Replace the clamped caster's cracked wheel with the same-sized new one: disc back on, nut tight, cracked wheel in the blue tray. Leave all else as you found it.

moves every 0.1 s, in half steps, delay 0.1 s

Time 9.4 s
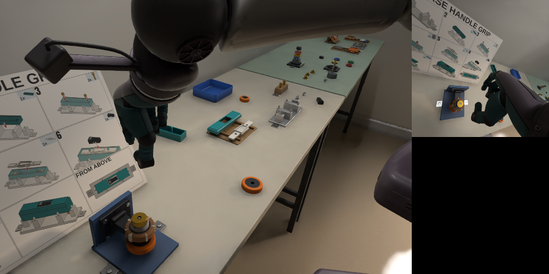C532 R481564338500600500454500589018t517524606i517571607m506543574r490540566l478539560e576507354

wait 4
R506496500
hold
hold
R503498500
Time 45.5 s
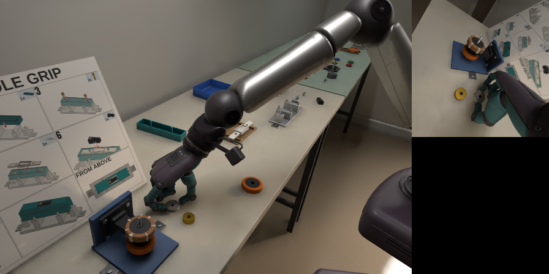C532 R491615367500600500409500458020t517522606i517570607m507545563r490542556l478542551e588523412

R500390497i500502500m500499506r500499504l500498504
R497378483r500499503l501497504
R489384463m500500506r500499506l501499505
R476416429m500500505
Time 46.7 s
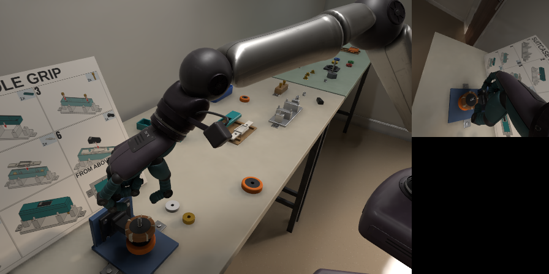C532 R480590338500600500409500458021t517521606i517572607m507543574r490540566l478540559e581523394

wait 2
Rt500500501i499501502
Rt501495508i498508510
Rt501484516i498520517
Rt501473515i499526513
Rt498473508i501520506
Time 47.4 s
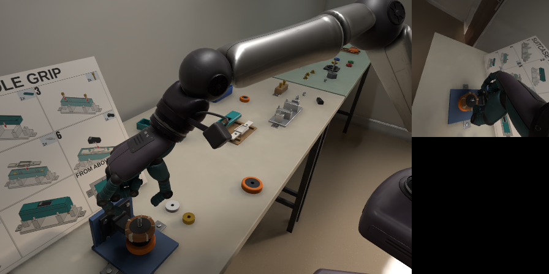C532 R480590338500600500409500458048t518506622i514593624m507543574r490540566l478540559e581523394

Rt499483501i501513499
Rt498492499
hold
Ri500503499
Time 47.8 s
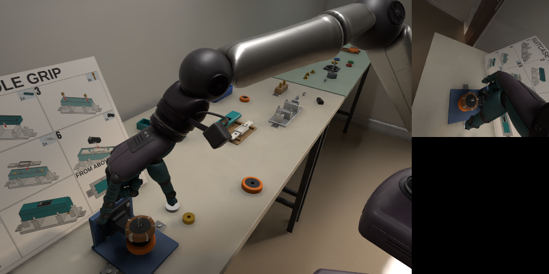C532 R480590338500600500409500458070t515488623i515602625m507543574r490540566l478540559e581523394

hold
R503506500t500512502i500488501
R503518500i500488501
R504530499t500514501i500487500
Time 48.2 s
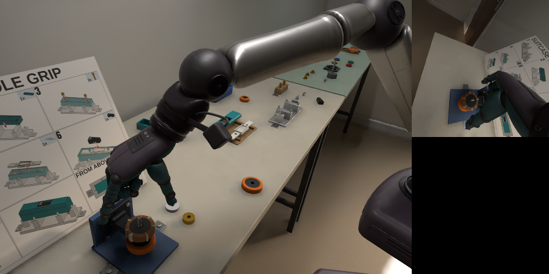C532 R480592338500600500409500458056t515497625i515593626m507543574r490540566l478540559e581523394

R503536497t500510499i500491499
R504538499t500509500i500496500
R503538500t500504500i500496500
R503530500i500497500
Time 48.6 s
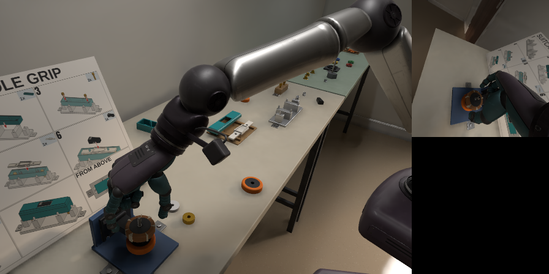C532 R481598338500600500409500458042t515508625i515586625m507543574r490540566l478540559e580524394

R503516500t500505500i500492500m500500499r500500499l501500499
Rt499500500i500498500m499500500r500500501l501500500
Rt500505500i500495500m500500499r500500499
Rt500500499i500504500m500500501r500500501
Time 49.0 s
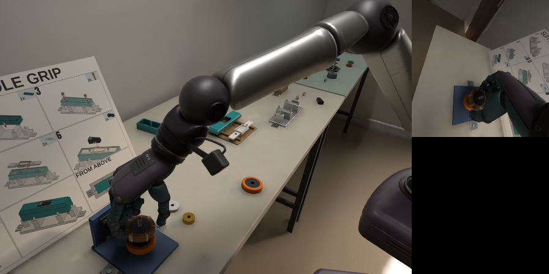C532 R481600338500600500409500458036t515511625i515579625m506543574r490540565l479539559e579525394

hold
Rt500504500i500495500
Rt500505500i500495500
Rt500505500i500495500
Rt500504500i500495500
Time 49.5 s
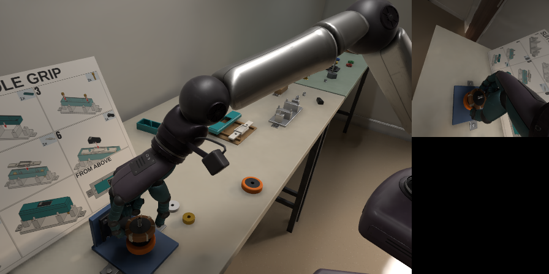C532 R481600338500600500409500458031t515515624i515578625m506543575r490540566l479540559e579525394

Rt499500500i500499500
Rt500505500i500494499m500500499r500500499
Rt501511499i501489498m500500497r500500497l500500497
Rt501515498i501486498
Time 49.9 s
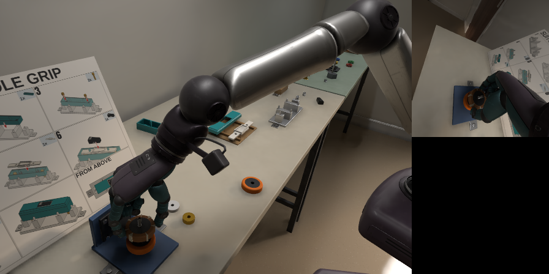C532 R481600338500600500409500458029t515516624i515576625m506543573r490540565l479540559e579525394

Rm500500497r500500497
R503488500t501515498i502485498m500500497r500500497l500500498
R503478500m500500497l501501498
R503468500i502485497m500500497r500500497l501501498
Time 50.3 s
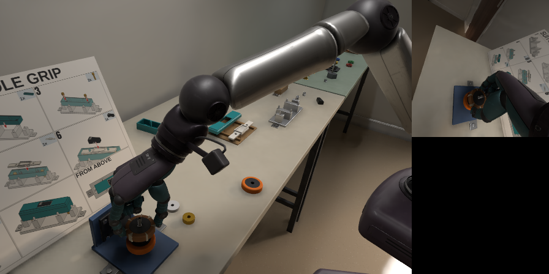C532 R481599338500600500409500458028t515516624i516576626m506543569r491540561l479540555e580524394

R503462500m500500497r500500497l500501498
R503448503500502500500
R504434513500506500500m500500497r499501497l500500498
R511430545500516500500
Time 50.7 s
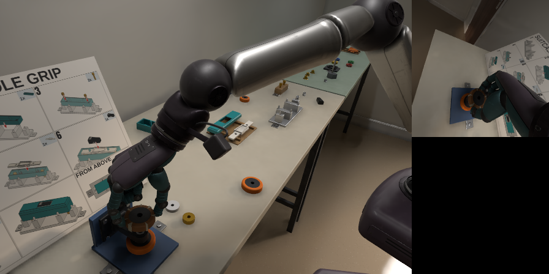C532 R481592339500600500409500459028t515516624i516575625m506544566r490540558l479541553e582522394

R518440582500524500500m500500497l500501498
R526462614500532500500e557462533
R529482631500534500500m500501498r500502499e560464536
R532494636500534500500
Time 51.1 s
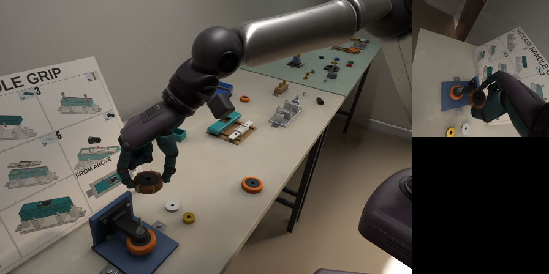C532 R484584358500600500403500476028t515516624i516575625m506544563r490542556l478542551e591516399

R532498639500534500500
R532498639500534500500
R532498639500534500500
R532498639500534500500
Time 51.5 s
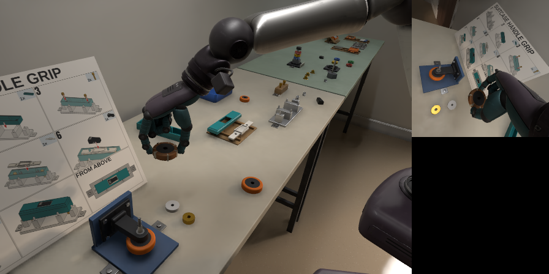C532 R488584379500600500400500494029t515516624i516575625m506545562r490543556l478542551e600511403

R530498638500534500500
R532498639500534500500
R530498638500534500500
R532498639501534499500
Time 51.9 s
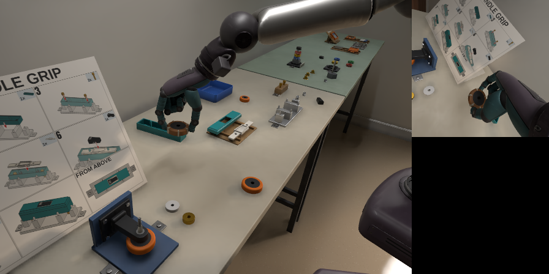C532 R493584403500600499401500514029t515516624i516575625m506545562r490543556l478542551e607509405

R530498638501536499500
R532498639500536500500
R532496639501534501500e514504523
R532496639501534501500
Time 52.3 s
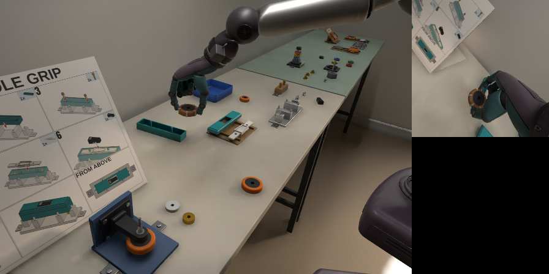C532 R498584426500600499406500534029t515516624i516575625m506545562r490543556l478542551e610508408

R532498639500534500500
R530498638500534500500
R532500639500534500500
R532498639501534499500
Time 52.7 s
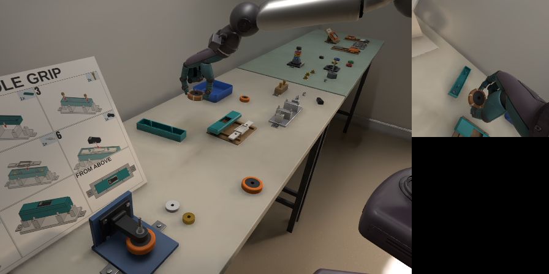C532 R502584450500600499415500552029t515516624i516575625m506545562r490543556l478542551e610510413

R530498638501534499500
R530498638501536501500
R530498638501536501500
R532498639501534501500
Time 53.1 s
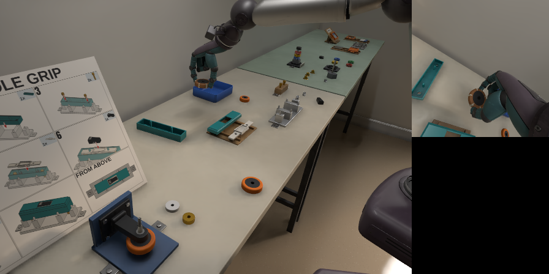C532 R507584477500600499429500570029t515516624i516575625m506545562r490543556l478542551e607514418

R532498639501534499500
R532500639500534500500
R530504638500534500500
R530516635501534501500
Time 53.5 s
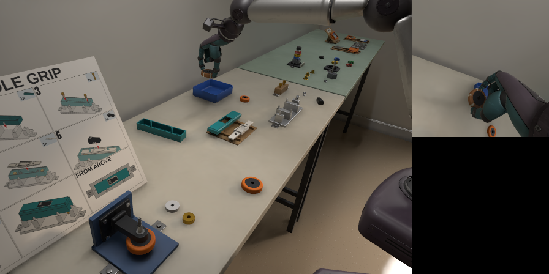C532 R512584498500600499442501582029t515516624i516575625m506545562r490543556l478542551e602522426

R530530629503534500500
R526550611503532500500e465576553
R520566587500528500500
R513570554500520500500
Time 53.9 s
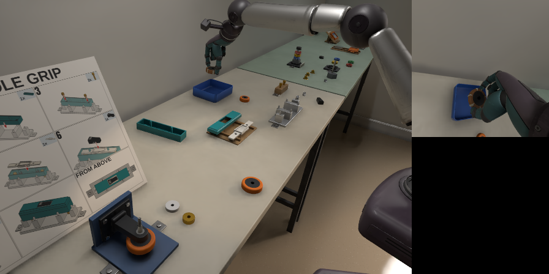C532 R516592517500600500459500591029t515516624i516575625m506545562r490543556l478542551e597534435

R508562526
R504540507
hold
Rt502515497
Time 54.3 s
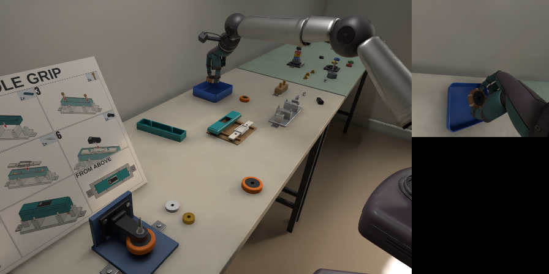C532 R516600521500600500463501593029t515516624i516575625m506545562r490543556l478542551e595538437

hold
hold
R507520499
R510540499
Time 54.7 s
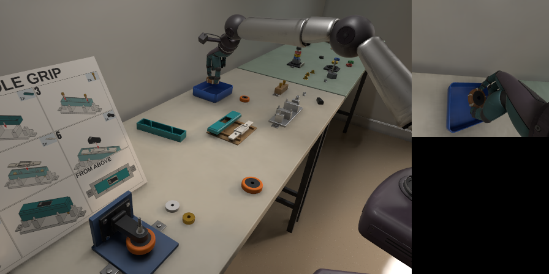C532 R516601521500600500463500593029t516516624i516575625m506545562r490543556l478542551e595538437

R511558500
R506558500501500501500
R503548500
R501534499
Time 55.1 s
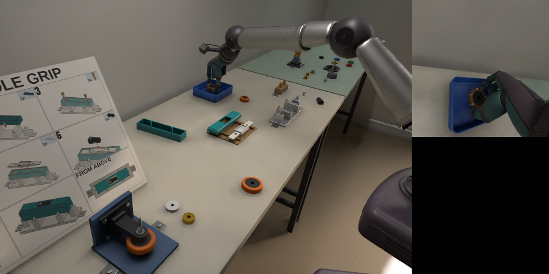C532 R517611521500600500463500593029t516516624i516575625m506545562r490543556l478542551e595539438

hold
R501506499
hold
hold
R503500500
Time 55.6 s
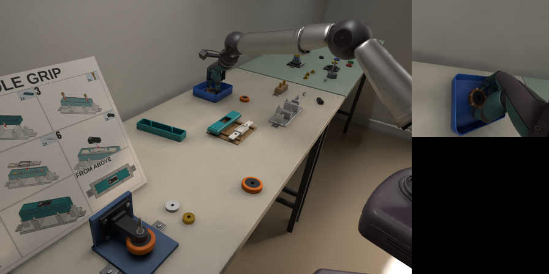C532 R517613521500600500463500593029t516516624i516575625m506545562r490543556l478542551e594540438

hold
R503502500
R503506500
R503510500
R501498499
Rt500515498
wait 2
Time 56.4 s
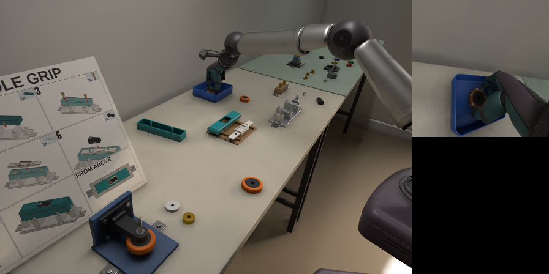C532 R517613521500600500463500593029t516516624i515575625m506545562r490543556l478542551e594540438

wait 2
R504498499t500512499i501490499
R504496499t500504500i500497500
Rt500499500i500501500
R503490500t500496500i500503500
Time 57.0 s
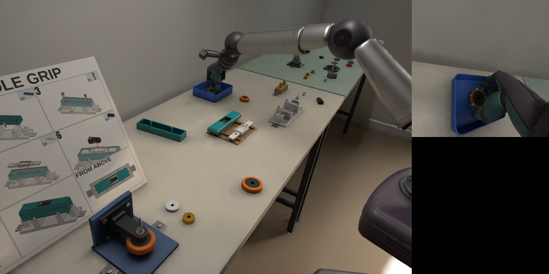C532 R517613521500600500463500593030t516515624i515576626m506545562r490543556l478542551e594540438

R501468499t500496500i500503500
R501442499
R503412497500492500500t500499500i500502500m500499504r500498502l500499501
R504392490500486500500i500502500m500499506r500498506l500499503
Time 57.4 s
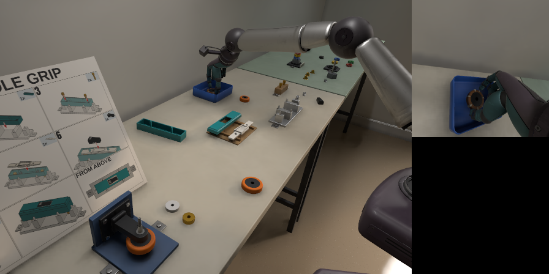C532 R517605521500600500462500593035t515511624i515579626m506544563r490542556l478542551e595538437

R509396458500478500500t500501500m500501507r500500505l501497504
R513418418500476500500m500500506r500500503l501498505
R516450384500474500500m500500505r500500502l500500503
R519474367500474500500m500499504r500500502l500500503
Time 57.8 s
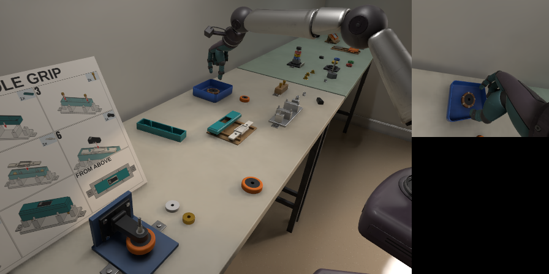C532 R518591513500600501452499588035t516512624i515581626m506544571r490541561l479539556e603525431

R521492360500472500500r500500502
R522498356499472499500r500500502
R522500356499474499500r500500502l500500502
R522498356497474500500e555448439
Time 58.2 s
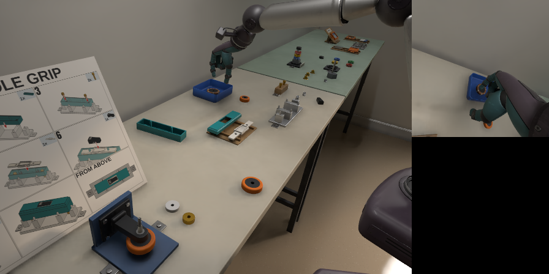C532 R522589490500600501438499579035t516512624i515581626m506543574r490541564l478539558e612512419

R521498357499474501500r500499501e553454440
R522498359499474501500r500499501l501500500
R522500359500474500500
R522500359499472499500
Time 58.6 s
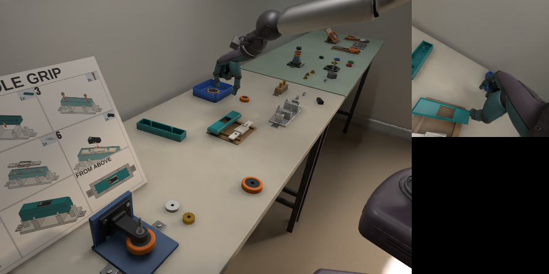C532 R525589465499600501427499569035t516512624i515581626m506543574r490540566l479539560e621504407

R521500357499472499500
R519498359499472499500
R521498357499474499500
R522498359500474500500
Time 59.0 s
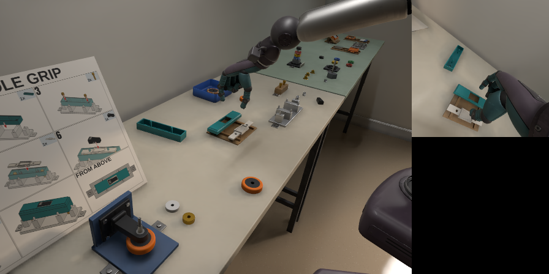C532 R529589441500600501417500556035t516512624i515581626m506543574r490540566l479539559e629500397

R522500359500474500500
R522500359499474501500
R521500357497474500500
R522500359499474499500
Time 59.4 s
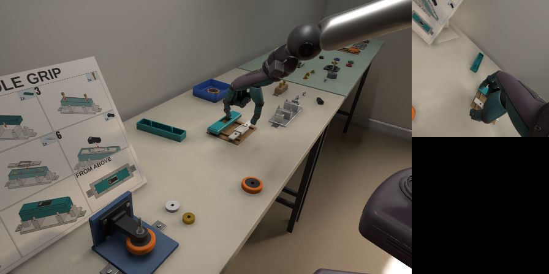C532 R533589414499600500409499541035t516512624i515581626m506543574r490540566l479539559e636498386

R521508360499472499500
R519522367500472500500
R516548393500474500500
R511570422500478500500
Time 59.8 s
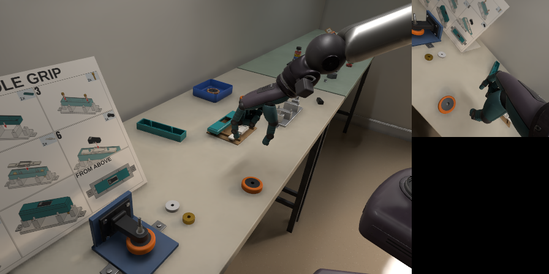C532 R535592394500600501404500528035t516512624i515581626m506543574r490540566l479539559e640497381

R508576456497484500500
R503568480497490500500
R503542494499494501500
hold
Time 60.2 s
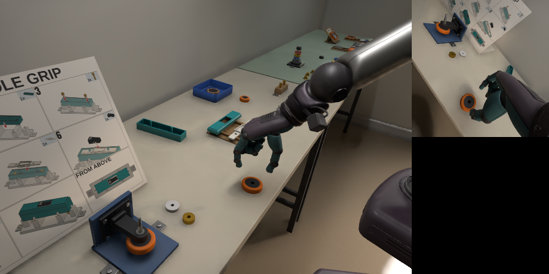C532 R536604386500600500402500519035t516512624i515581626m506543574r490540566l479539559e634498386

R503504500
hold
hold
R503520500t500496500i500505500
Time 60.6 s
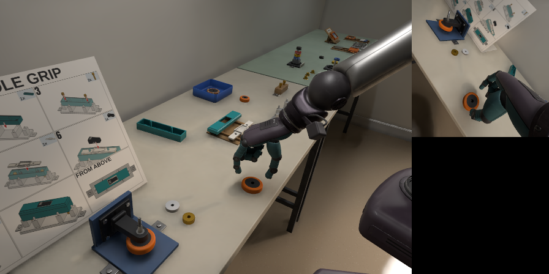C532 R536605386500600500402500518035t516512624i515581626m506543574r490540566l479539559e633498386

R504540501
R504550501
R504542501
R503526500500500500500
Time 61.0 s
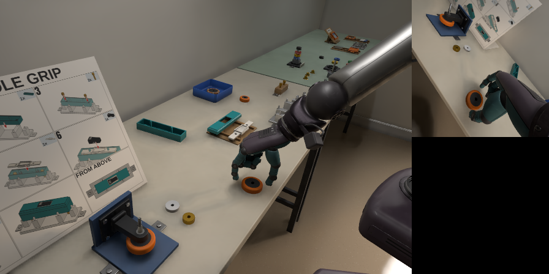C532 R537612386500600500402500518041t515509624i515585626m506543574r490540566l479539559e628499387

hold
hold
hold
hold
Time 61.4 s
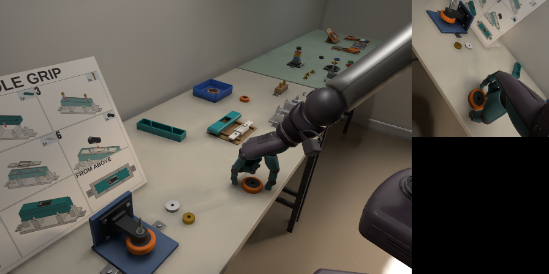C532 R537614386500600500402500518041t515509624i515586626m506543574r490540566l479539559e626499387

Rt500506500i500495500
hold
hold
Rt500504500i500495500
Ri500495500
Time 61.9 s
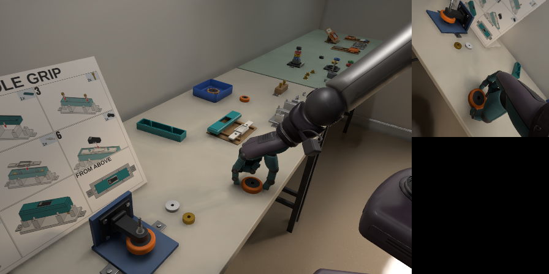C532 R537614386500600500402500518031t515515624i515580626m506543574r490540566l479539559e626499387

Rt500503500i500495500
Rt500503500i500495500
Ri500497500
Rt501510499i501489499m500500498r500500498l500500498
Rt501518497i502482497m500500497r500500497
R503488500t501520496i502480496m500500497l501500497
R503466500500498500500t501521495i502478495m500500497r500500497
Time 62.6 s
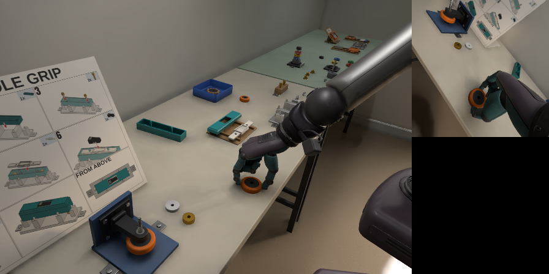C532 R537614386500600500402500518027t515518624i515577626m506543572r490540564l479539558e627499387

R501440501500494500500m500500497r500500497l501501497
R501418501500490500500m500500497r500500497
R499406499500484500500t501521496m500500497r500500497l500500498
R489396486500480500500m500500497r500501497l500500498
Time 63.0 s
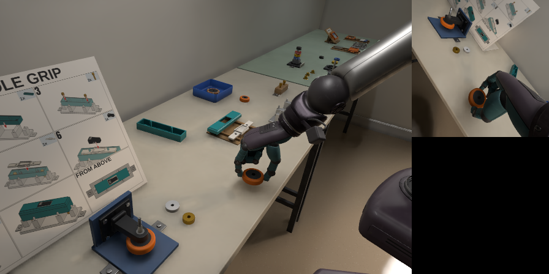C532 R537604387500600500401500515027t515518624i515576625m506543568r490540560l479540555e636498385

R471392470500476500500
R444408448497472500500m500500497l500501498
R420432432497472500500r499501498e451508570
R405462419497472500500
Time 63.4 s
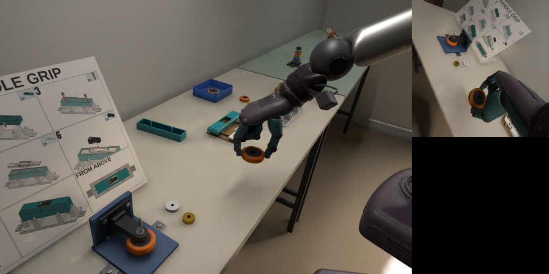C532 R529586379500600500400500498027t515518624i515576625m506543564r490541557l479540552e637498385

R397480416500474500500m500501499r499501499l500501499
R395492412500474500500
R394498411501476501500
R395500412500476503500m500501499r500502499
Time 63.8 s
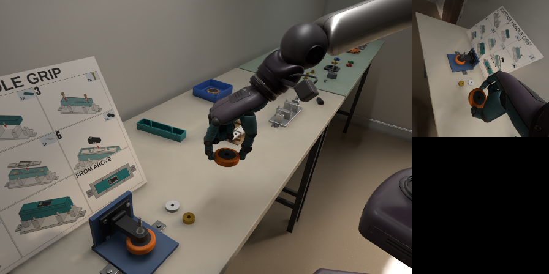C532 R513584366501600500401501485027t515518624i515576625m506544563r490542556l478541551e617503398

R397500411500474503500
R397500411499474501500
R398502412499474501500
R405510419500476500500
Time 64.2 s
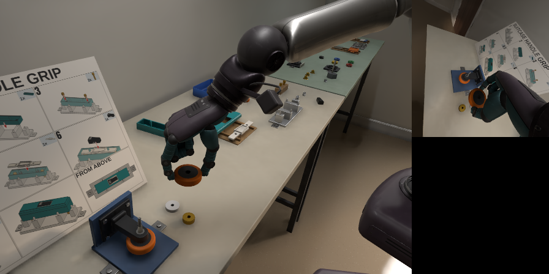C532 R493584349501600500405500468028t515518624i515576625m506545562r490543556l478542551e596513399

R418520429501478501500
R441532448500484503500e424558485
R467538468500490503500e451542492
R487528487
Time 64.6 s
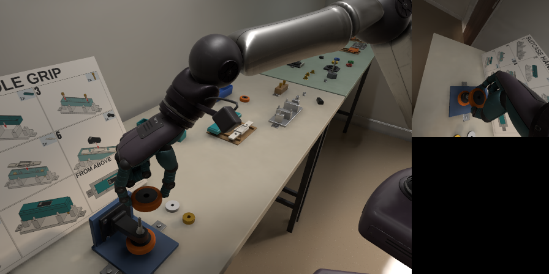C532 R481589339500600500409501458028t515518624i515576625m506545562r490543556l478542551e581523396

R497514494
hold
hold
hold
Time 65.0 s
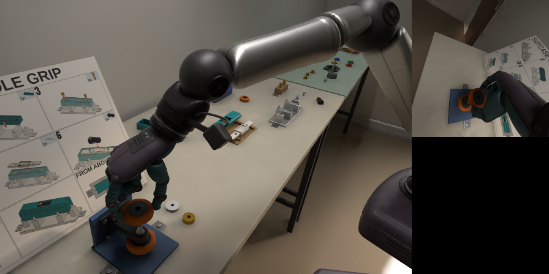C532 R480591338500600500409500458028t515518624i515576625m506545562r490543556l478542551e580524396

hold
R504500499
R506504500
R506508500
R506510500
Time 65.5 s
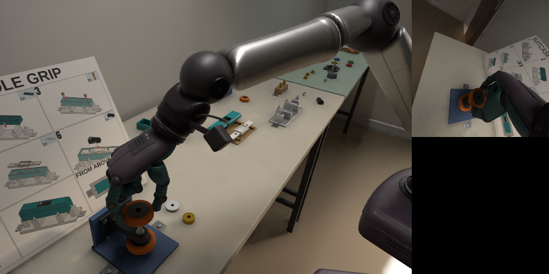C532 R481592338500600500409500458028t515518624i515576625m506545562r490543556l478542551e580524396

R506510500
R503510500
R503512500
R503512500
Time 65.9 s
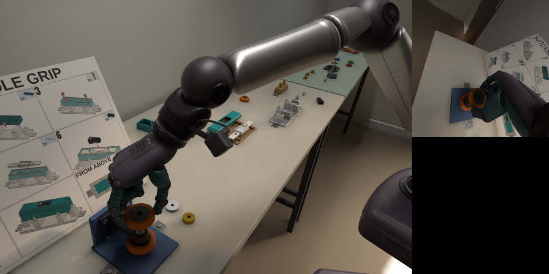C532 R481594338500600500409500458028t515518624i515576625m506545562r490543556l478542551e580524396

R503512500
R503510500
R503512500
R503512500
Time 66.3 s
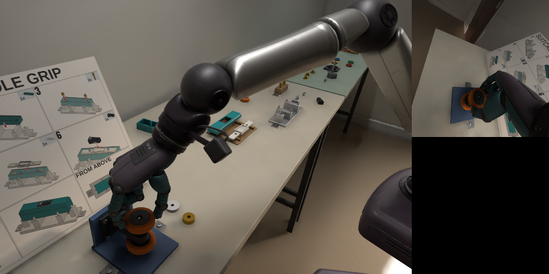C532 R481596338500600500409500458028t515518624i515576625m506545562r490543556l478542551e580525396

R503512500
R503510500
R503512500
R503512500
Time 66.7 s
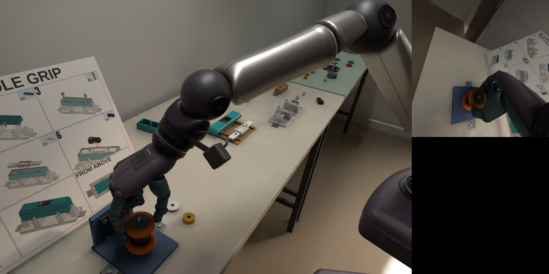C532 R481599338500600500409500458028t515518624i515576625m506545562r490543556l478542551e579525396

R503512500
R503512500
R503508500
hold
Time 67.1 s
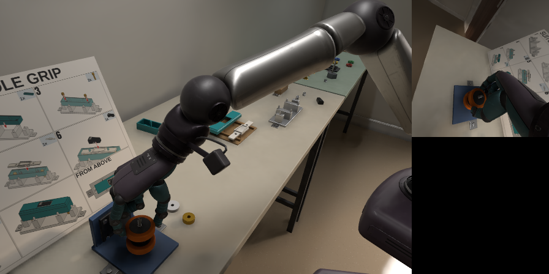C532 R481601338500600500409500458028t515518624i515576625m506545562r490543556l478542551e579526396

R503504500
hold
R503498500
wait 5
Rt500520496i503481496
Rt500519497i503482497m500500501
Rt500507500i501496501m500499503r500499501
